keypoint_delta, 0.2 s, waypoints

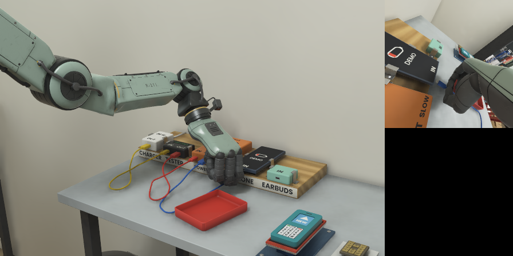R 57 525 1113, -2 100 -8, 61 -5 -79, 0, tips 22 47 129, 26 63 131, 8 52 87, -13 48 77. Base. Camera 543, -1 32 95, 100 3 0

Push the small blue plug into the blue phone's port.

R500495500500499500500499500t503519488i504482488m500500496r500500497 B500500500
